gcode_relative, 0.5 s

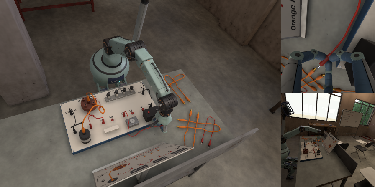R 632 52 50, 2 5 -100, -97 25 -1, 9, tips 0 -15 132, 9 6 130, -9 7 131. Base. Camera 1019 -379 1047, -52 33 -79, 43 90 10

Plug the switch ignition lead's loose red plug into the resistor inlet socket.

G91 G1 X-2.2 Y-7.2 Z75.0 A18.1 B2.3 C-27.4 S0.0
M100 (thumb) 0.0 0.3 -0.4
M100 (index) 2.5 1.5 1.9
M100 (middle) -3.2 0.8 2.6
